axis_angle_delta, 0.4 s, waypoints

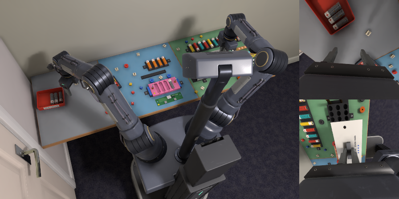R 372 -381 198, 0 0 -100, -100 0 0, 13. L 482 423 98, 0 1 -100, 75 -66 0, 74. Base. Camera -326 335 1202, 47 -21 -86, -35 -94 4

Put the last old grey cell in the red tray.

right position: 0.0 0.0 0.0; rotation: -0.97 -0.16 -0.20 0.2; gripper: 0.0
left position: -1.6 -10.1 0.0; rotation: -0.01 0.01 -1.00 26.5
base: -0.1 0.0 0.0
